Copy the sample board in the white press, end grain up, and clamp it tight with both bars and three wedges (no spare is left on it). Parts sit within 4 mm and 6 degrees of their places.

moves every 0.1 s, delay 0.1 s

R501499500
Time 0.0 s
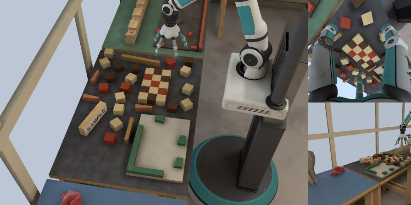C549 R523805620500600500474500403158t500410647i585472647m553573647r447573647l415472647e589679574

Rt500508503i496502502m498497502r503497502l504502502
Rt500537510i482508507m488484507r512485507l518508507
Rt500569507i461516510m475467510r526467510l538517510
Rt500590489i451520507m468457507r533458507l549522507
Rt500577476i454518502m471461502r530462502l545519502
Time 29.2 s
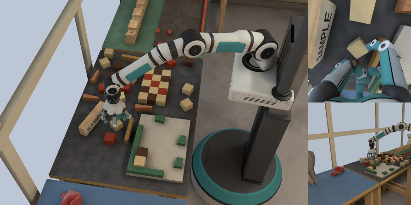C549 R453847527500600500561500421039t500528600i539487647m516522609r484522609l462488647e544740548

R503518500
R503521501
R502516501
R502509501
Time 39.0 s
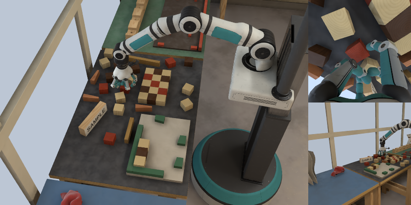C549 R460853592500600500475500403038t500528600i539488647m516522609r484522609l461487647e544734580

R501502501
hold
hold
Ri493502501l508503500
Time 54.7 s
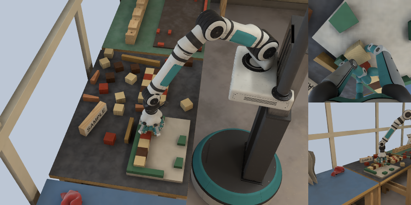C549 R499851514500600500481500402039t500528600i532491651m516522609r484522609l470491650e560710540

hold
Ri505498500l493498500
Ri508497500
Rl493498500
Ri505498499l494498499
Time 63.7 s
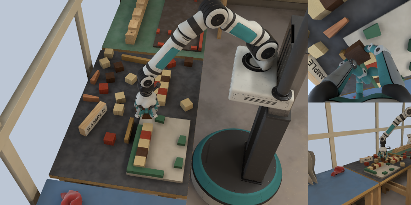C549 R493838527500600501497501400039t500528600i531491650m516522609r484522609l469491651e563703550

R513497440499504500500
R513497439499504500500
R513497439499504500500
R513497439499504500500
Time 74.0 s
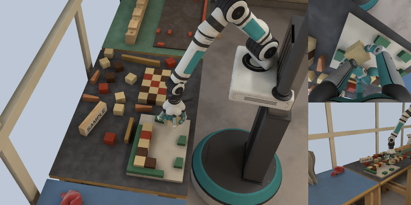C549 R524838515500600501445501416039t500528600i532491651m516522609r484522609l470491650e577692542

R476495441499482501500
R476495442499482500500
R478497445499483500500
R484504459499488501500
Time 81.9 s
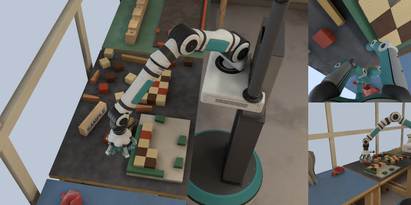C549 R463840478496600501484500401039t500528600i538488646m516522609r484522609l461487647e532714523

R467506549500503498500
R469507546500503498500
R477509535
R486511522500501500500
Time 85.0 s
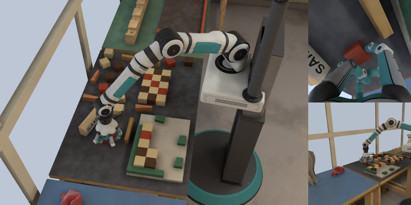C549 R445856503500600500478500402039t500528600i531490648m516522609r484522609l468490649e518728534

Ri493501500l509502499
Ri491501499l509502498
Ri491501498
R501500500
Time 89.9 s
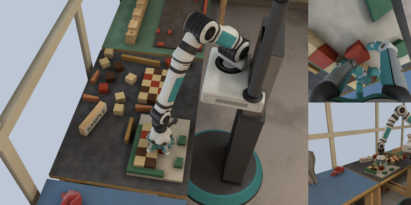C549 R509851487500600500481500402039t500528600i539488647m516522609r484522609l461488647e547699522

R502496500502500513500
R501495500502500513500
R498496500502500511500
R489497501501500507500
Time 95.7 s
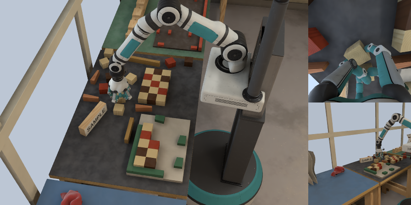C549 R455856573500600500527500404039t500528600i531491651m516522609r484522609l470491650e519714570

R501497501
R501485501
R502471500
R505465497500501501500
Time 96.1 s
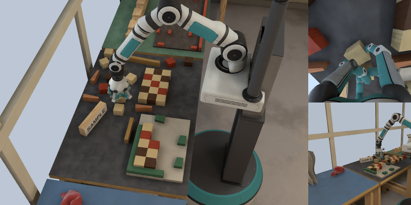C549 R455853573500600500527500404039t500528600i531491650m516522609r484522609l470491650e520712569

R509468491500502500500
R520478475500504500500
R532487460500507500500
R539493452500509500500
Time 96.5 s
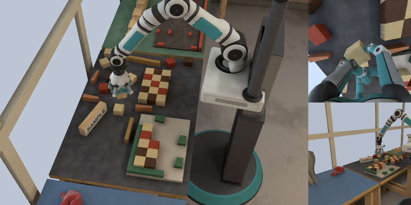C549 R457841570500600500525501403039t500528600i531491650m516522609r484522609l470491650e528702566

R541495451499509500500
R542496450499509499500
R541496450499509499500
R541496450500508500500
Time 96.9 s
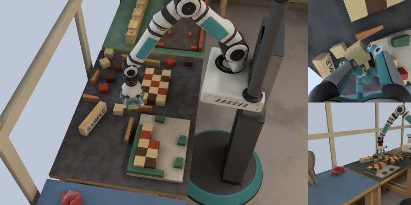C549 R476839545499600500510501401039t500528600i531491650m516522609r484522609l470491650e537694556

R541495450500508500500
R542495450499509499500
R541496450499509499500
R540497451499509500500
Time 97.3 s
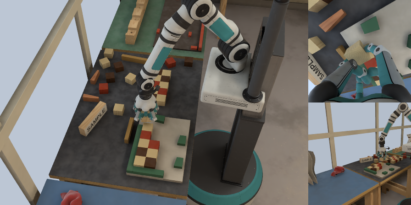C549 R494837523500600501497501400038t500528600i531491650m516522609r484522609l470491650e546689545

R538498454499508500500
R529503465499506499500
R518509479499504499500
R508507491
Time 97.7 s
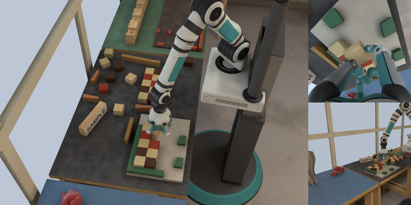C549 R508837505499600501486501401039t500528600i531491650m516522609r484522609l470491650e553688535

R503502498
hold
hold
R500509500500501500500
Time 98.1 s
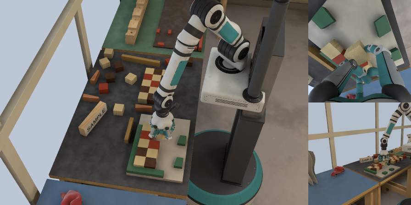C549 R511839501500600500484500401038t500528600i531491650m516522609r484522609l470491650e553689533

R500518500
R500521499
R500518499
R501514499
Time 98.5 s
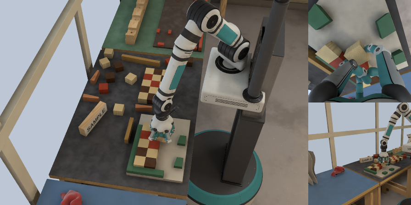C549 R511846500500600500483500401039t500528600i531491650m516522609r484522609l470491650e549693530

R501510499
R501505500
hold
hold
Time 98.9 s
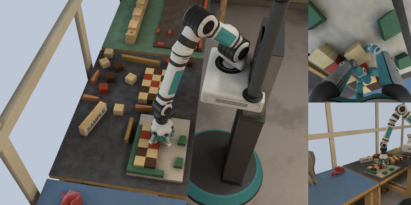C549 R511851500500600500483500401039t500528600i531491650m516522609r484522609l470491650e546696527

Ri505498500l492498500
Ri508497500l493498500
Rl493498500
Ri505498499l495498499
Ri502499498
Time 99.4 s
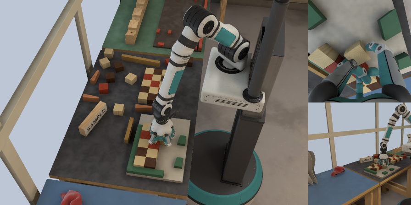C549 R511851500500600500483500401039t500528600i537489650m516522609r484522609l463490650e546696527

Ri502499498l498498498
Ri501499498
Ri500500498l500499498
hold
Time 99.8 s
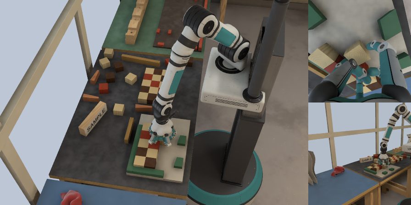C549 R511851500500600500483500401039t500528600i539488648m516522609r484522609l461488648e546696527

Ri500500499
hold
hold
R501498500501500504500
R501497500501500508500
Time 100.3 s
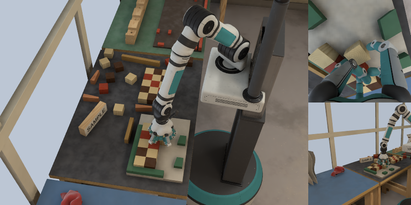C549 R511851500500600500483500401039t500528600i539488647m516522609r484522609l461487647e546696527

R501496500501500510500
R501496500502500510500
R502497500502500510500
R501497500501500509500
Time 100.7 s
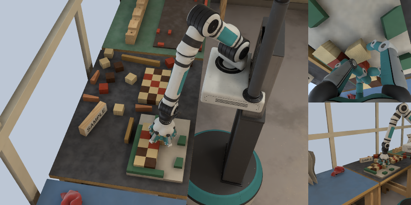C549 R510850499489599502483500401039t500528600i539488647m516522609r484522609l461487647e550694526

R494497501501500507500
R485497502501501505500
R480498503
R481499503500500501500
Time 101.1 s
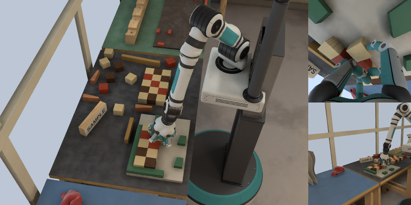C549 R507849499477597504482500402039t500528600i539488647m516522609r484522609l461487647e551694525

R488499503i499500500
R496499502
hold
Ri498500500
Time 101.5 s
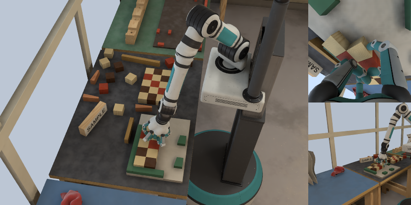C549 R501849500476597504482500402038t500528600i540488647m516522609r484522609l461487647e549695526

Ri497499500
R504491501499500498500
R507481501499500495500i496500499
R504479505499500492500i499500499
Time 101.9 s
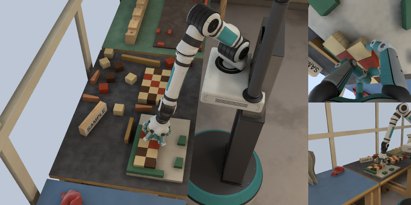C549 R502846500478597504482500402039t500528600i538487647m516522609r484522609l461487647e550694527

R498484510499499489500i501501500
R493489513498499488500
R484493526498498491500
R476497542499496495500i501500500
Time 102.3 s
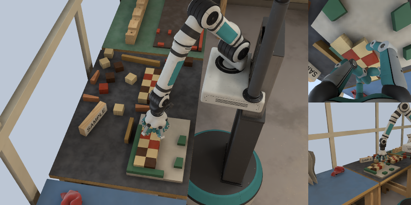C549 R501840505493600501483500401039t500528600i538488647m516522609r484522609l461487647e550690533

R471500551500495498500
R469501553500495499500
R468501554500495500500
R469501554501495500500
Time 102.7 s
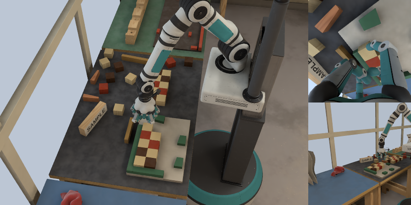C549 R490840524496600500489500401039t500528600i538488647m516522609r484522609l461487647e543691545

R469501554501495500500
R469501554501495500500
R469501554501496500500
R469501554501496500500
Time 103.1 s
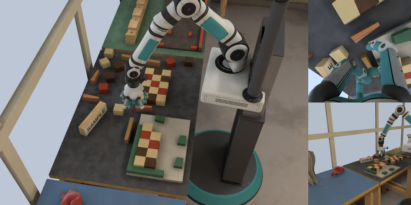C549 R476841548497600500497500400039t500528600i538487647m516522609r484522609l461487647e535695557

R469502554500495500500
R469501553500495500500
R469501554501496500500
R469501554501496500500
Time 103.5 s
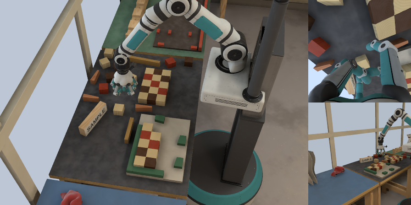C549 R460842574498600499505499400038t500528600i538487647m516522609r484522609l461487647e528701569

R469501554501495500500
R469501553501495500500
R469501552500496500500
R471502550500496500500
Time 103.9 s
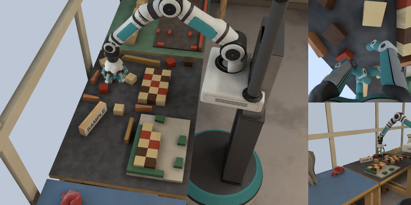C549 R446843598500600500512500401039t500528600i538487647m516522609r484522609l461487647e522711580

R478506539501497500500
R487510525501498500500
R494507511
R499502503
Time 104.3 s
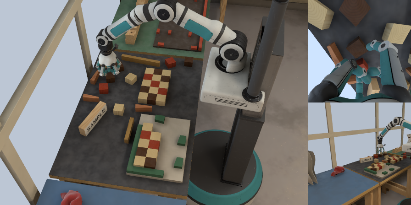C549 R438847613501600500516500401039t500528600i538487647m516522609r484522609l461487647e517723589

R501499500500500501500
hold
hold
R501508499
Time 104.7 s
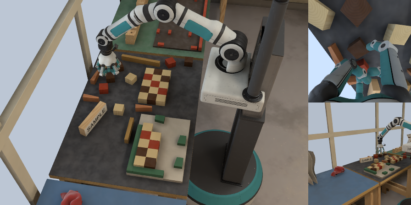C549 R437847613500600500516500401039t500528600i538487647m516522609r484522609l461487647e517724589

R502518499500499500500
R502521499
R501517500
R501509500
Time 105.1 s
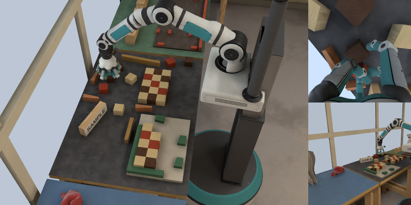C549 R438854613500600500517500401039t500528600i538487647m516522609r484522609l461487647e515728590

R501502500
hold
hold
Ri494502501l507502500
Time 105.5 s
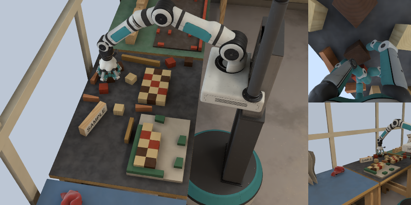C549 R437856613500600500517500401039t500528600i538487647m516522609r484522609l461487647e515730590

Rl505502501
Ri495502501l505502501
Ri495502501l505502501
Ri494502501l506502501
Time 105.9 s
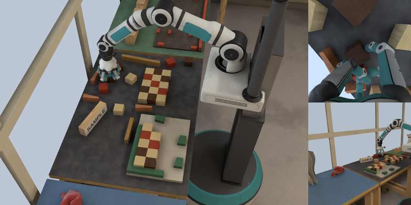C549 R437856613500600500517500401039t500528600i533489648m516522609r484522609l466489648e515730590

Ri494502501l506502501
Ri494502500l507502500
Ri492502499l508502499
Ri491501499l509501498
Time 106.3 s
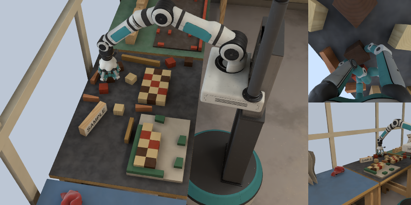C549 R437856613500600500517500401039t500528600i531490650m516522609r484522609l469491650e515730590

hold
Ri491501498
hold
R501498500
R501486500
R502473500
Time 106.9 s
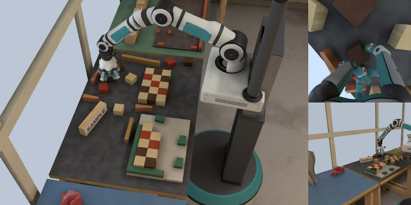C549 R437855613500600500517500401038t500528600i531491651m516522609r484522609l469491650e515730590

R503466498
R507468493500501500500
R517477479500502500500
R529487465500503500500
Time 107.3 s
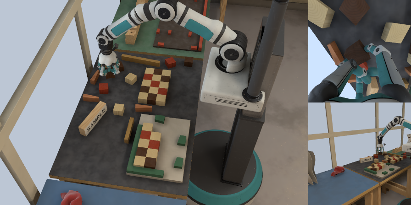C549 R439843611500600500516500401039t500528600i531491651m516522609r484522609l469491650e519720588

R536493456500504500500
R538495453500505500500
R538496452500505499500
R538497452499505499500
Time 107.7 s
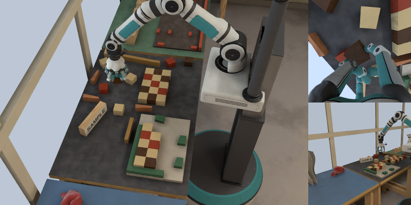C549 R452839593499600500510501401038t500528600i531491651m516522609r484522609l469491650e526706579

R539497453499505500500
R539497453499505500500
R539497452500505500500
R538497452500505499500
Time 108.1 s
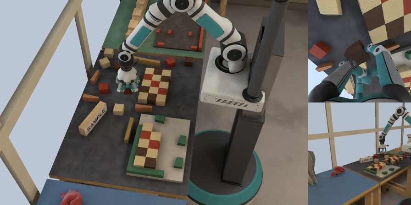C549 R469838571499600500502500400039t500528600i531491651m516522609r484522609l469491650e533696568

R538497452499504499500
R539497453499504500500
R539497453499505500500
R538497453499505499500
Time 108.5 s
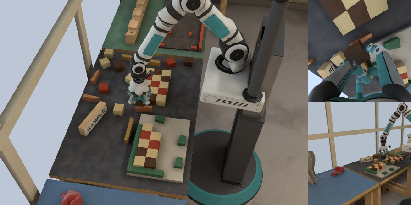C549 R485838550499600501495500400038t500528600i531491651m516522609r484522609l469491650e541689558

R538497452499505499500
R538497452499505500500
R538497453499504500500
R535498456499504499500
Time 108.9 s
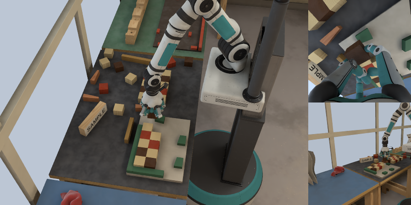C549 R502837528499600500487500401039t500528600i531491651m516522609r484522609l469491650e550686547

R526504468499503499500
R516510481500502500500
R507508492
hold
